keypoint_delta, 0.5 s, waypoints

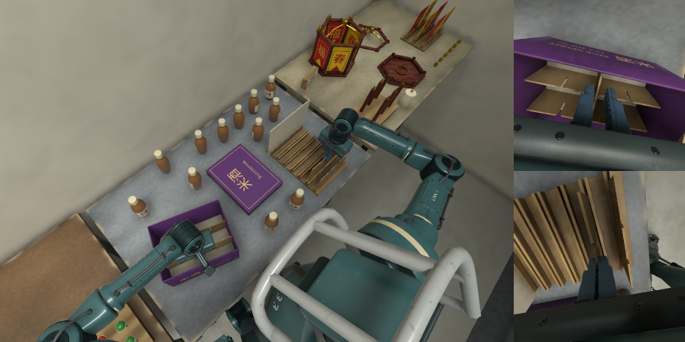R 303 886 540, -2 100 -3, 69 -1 -72, 2. L -143 882 176, 0 100 0, -91 0 -41, 16. Base. Camera 1008, 4 88 47, 100 -4 0

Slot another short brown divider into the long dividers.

R459468498465488437455484440 L493427495503505523549488537 B500500500
